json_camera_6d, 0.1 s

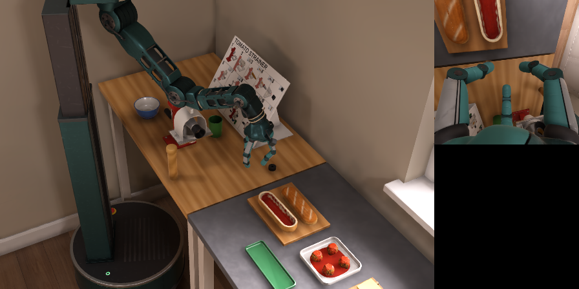R 125 53 2016, -14 87 48, -99 -16 0, 52, tips 0 -35 152, 30 17 153, -29 17 152. Base. Camera 2335, 0 -78 -63
{"arm": {"position": [0.125, 0.053, 2.016], "rotation": [-0.070, 0.471, -0.879, -0.988, -0.155, -0.004], "gripper": 0.052, "thumb": [0.000, -0.035, 0.152], "index": [0.030, 0.017, 0.153], "middle": [-0.029, 0.017, 0.152]}, "base": [0.000, 0.000, 0.000]}

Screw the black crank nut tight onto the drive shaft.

{"arm": {"position": [0.160, 0.055, 2.068], "rotation": [0.032, 0.541, -0.840, -0.998, -0.034, -0.061], "gripper": 0.052, "thumb": [0.000, -0.034, 0.153], "index": [0.030, 0.018, 0.153], "middle": [-0.029, 0.017, 0.153]}, "base": [0.000, 0.000, 0.000]}
